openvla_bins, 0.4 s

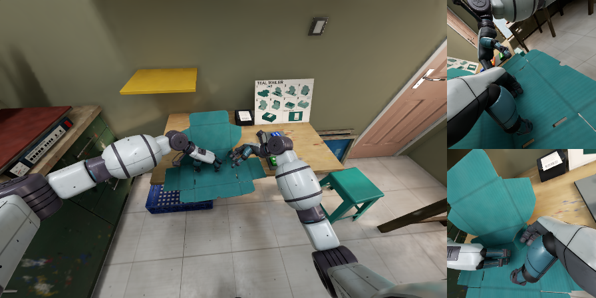R 53 59 782, -78 59 21, -2 -35 94, 79, tips 21 8 153, 30 106 155, 6 108 155. L -87 109 811, 0 62 78, -100 6 -5, 75, tips 22 -10 153, 30 -106 154, 6 -106 154. Base. Head -4 47. Camera 1489, 0 -69 -73

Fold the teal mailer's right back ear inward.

116 125 131 117 143 130 169 128 128 128 128 130 128 128 128 128 128 128 128 128 128 128 163 128 128 128 127 128 129 128 128 128 128 128 128 128 128
